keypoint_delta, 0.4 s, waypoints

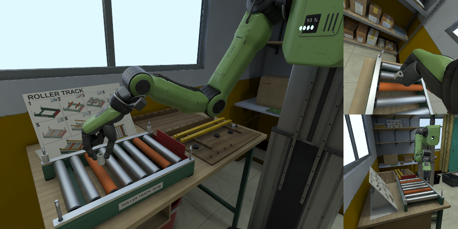R -182 275 419, 0 100 0, -96 0 -27, 5, tips 15 33 124, 15 61 125, 7 45 63, -10 43 56. Base. Camera 445, 1 34 94, 100 -4 0

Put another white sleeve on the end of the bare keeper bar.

R502500502495500499505500501t501510497i501490497m500499501r500500500 B573502533
